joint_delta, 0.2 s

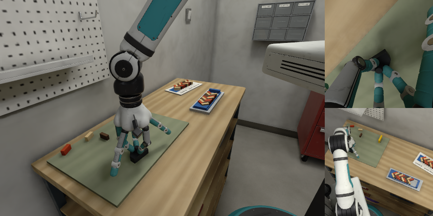R joints -80 57 86 0 38 40, 167 588 863, 0 0 -100, 77 64 0, 12, tips 0 -13 147, 109 -35 132, 8 11 147, -9 12 147, -111 -36 131. Torso joints 785. Base. Camera -266 585 1207, 88 -16 -45, -20 -98 -3

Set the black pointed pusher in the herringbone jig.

R500486506500508500488t500509494i494502505m496494496r504494496l506502505 B500500500
